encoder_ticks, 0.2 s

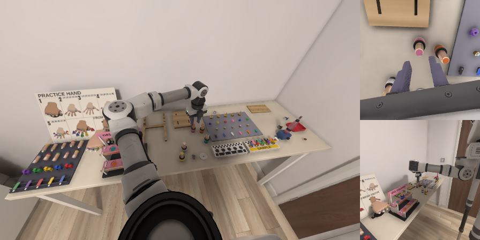R joints -27 96 94 97 84 85 96, 735 -194 102, 0 0 -100, 25 -97 0, 34. Torso joints 633. Base. Head -10 45. Camera 250 -14 627, 70 -12 -71, -17 -98 0
1743,3143,3116,3148,3007,3019,3139,34,633,0,0,2048,1934,2559

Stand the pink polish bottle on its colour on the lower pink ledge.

1750,3125,3135,3121,3025,3004,3162,34,633,0,0,2048,1934,2559
